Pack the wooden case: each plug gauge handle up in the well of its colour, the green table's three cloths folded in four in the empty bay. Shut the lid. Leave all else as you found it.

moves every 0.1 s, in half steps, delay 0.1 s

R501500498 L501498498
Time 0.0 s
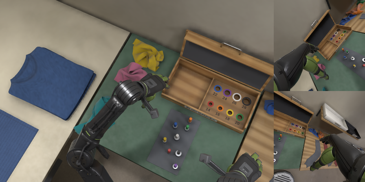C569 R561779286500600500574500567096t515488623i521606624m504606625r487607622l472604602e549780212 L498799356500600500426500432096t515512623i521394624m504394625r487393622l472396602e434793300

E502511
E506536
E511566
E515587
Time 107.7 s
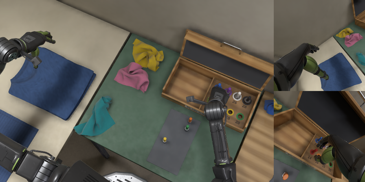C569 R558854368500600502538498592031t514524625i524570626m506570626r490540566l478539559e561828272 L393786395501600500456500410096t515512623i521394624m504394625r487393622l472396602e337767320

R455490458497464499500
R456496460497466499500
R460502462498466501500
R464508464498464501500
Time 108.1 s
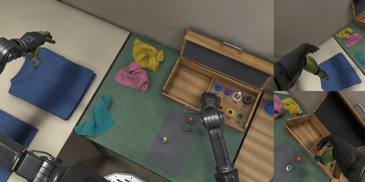C569 R549851359501600500514499599031t514524625i524570626m506570626r490540566l478539559e564828266 L393786394501600500456500410096t515512623i521394624m504394625r487393622l472396602e337767320

R466510465498464501500
R465510466501466502500
R472508470501472502500
R481504479500478500500
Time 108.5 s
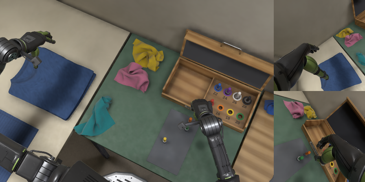C569 R540853352500600500487500599031t514524625i524570626m506570626r490540566l478539559e566830260 L393786395501600500456500410096t515512623i521394624m504394625r487393622l472396602e337767320

R489502488500488500500
R495500493498496501500
hold
hold
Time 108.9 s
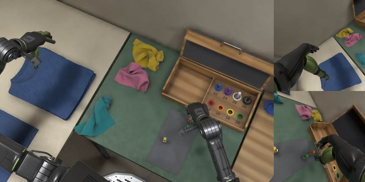C569 R537854350500600500477500597031t514524625i524570626m506570626r490540566l478539559e566830259 L393786395501600500456500410096t515512623i521394624m504394625r487393622l472396602e337767320

hold
R502502499
R502508499
R501510497
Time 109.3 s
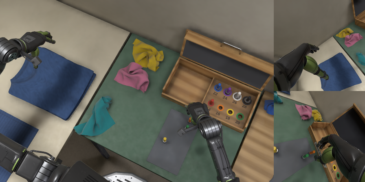C569 R537854350500600500477500597031t514524625i524570626m506570626r490540566l478539559e566830259 L393786395501600500456500410096t515512623i521394624m504394625r487393622l472396602e337767320

R501510497
R501510497
R499510498
R499510498
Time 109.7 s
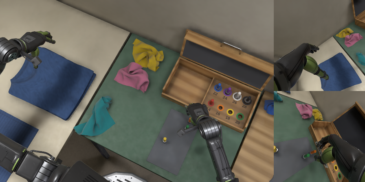C569 R537857350500600500477500597031t514524625i524570626m506570626r490540566l478539559e566831258 L393786395501600500456500410096t515512623i521394624m504394625r487393622l472396602e337767320

R501510497
R501510497
R501510497
R501508497
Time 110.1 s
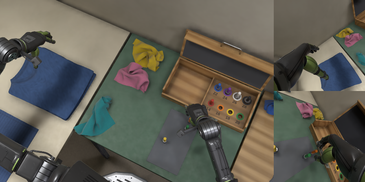C569 R537860350500600500477500597031t514524625i524570626m506570626r490540566l478539559e566832258 L393786395501600500456500410096t515512623i521394624m504394625r487393622l472396602e337767320

R501508497
R501510497
R501510497
R501510497
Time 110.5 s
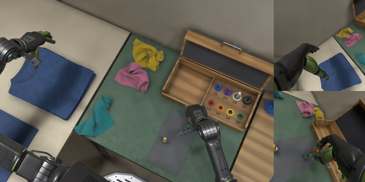C569 R537862350500600500477500597031t514524625i524570626m506570626r490540566l478539559e565833257 L393786395501600500456500410096t515512623i521394624m504394625r487393622l472396602e337767320

R501510497
R501508497
R502506499
hold
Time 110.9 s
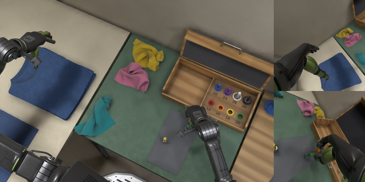C569 R537864350500600500477500597031t514524625i524570626m506570626r490540566l478539559e565834256 L393786395501600500456500410096t515512623i521394624m504394625r487393622l472396602e337767320

R501498497
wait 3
Rt501507500i500494500m500494500
hold
Rt500507500i500494500m500494500
